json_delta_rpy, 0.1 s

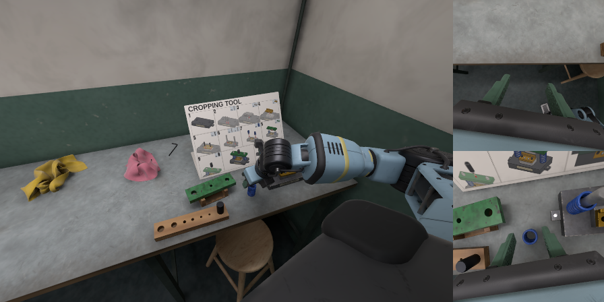R 478 -344 68, 41 -5 -91, -11 -99 0, 50. L 461 330 146, 42 -20 -89, -44 -90 0, 68. Base. Head -32 39. Camera 175 -45 548, 66 -41 -63, -53 -85 0

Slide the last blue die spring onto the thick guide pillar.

{"right": {"position": {"x": 0.0, "y": 0.1, "z": -10.6}}}
